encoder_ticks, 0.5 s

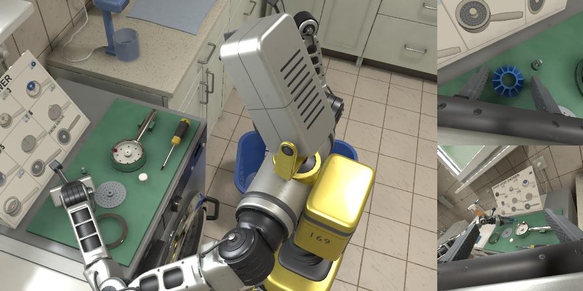R joints 6 42 54 132 -76 83 8, 348 -315 1194, 75 64 -15, 56 -75 -35, 110. L joints 54 34 -59 79 -120 46 0, 626 131 880, 58 -42 -69, -59 -81 0, 68. Torso joints 413. Base. Camera -57 604 1996, 26 -57 -78, -89 -46 3
2114,2525,2657,3555,1181,2992,2143,110,2659,2437,1379,2948,679,2574,2048,68,413,0,0,2048

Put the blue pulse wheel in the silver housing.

2115,2525,2657,3555,1181,2992,2143,110,2660,2437,1379,2949,678,2574,2048,41,413,0,0,2048
